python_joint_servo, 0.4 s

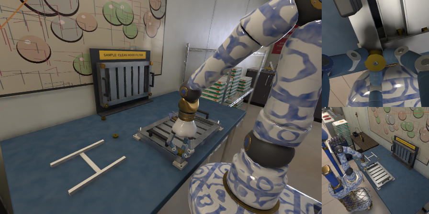R joints 64 -10 69 145 16 40 129, 303 38 919, 0 1 -100, -74 -68 -1, 22, tips 0 -19 145, 16 10 146, -16 10 146. Torso joints 503. Base. Camera 73 455 1301, 59 -70 -39, -74 -66 7
arm.servo_j([1.125, -0.179, 1.201, 2.529, 0.277, 0.697, 2.252])
arm.gripper.move(0.022)
arm.move_thumb(0.000, -0.019, 0.145)
arm.move_index(0.016, 0.010, 0.146)
arm.move_middle(-0.016, 0.010, 0.146)
torso.move(0.503)
base.move(0.000, 0.000, 0.000)

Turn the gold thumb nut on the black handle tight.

arm.servo_j([1.320, -0.338, 1.335, 2.529, 0.500, 0.749, 2.697])
arm.gripper.move(0.021)
arm.move_thumb(0.000, -0.020, 0.146)
arm.move_index(0.017, 0.011, 0.146)
arm.move_middle(-0.017, 0.011, 0.146)
torso.move(0.504)
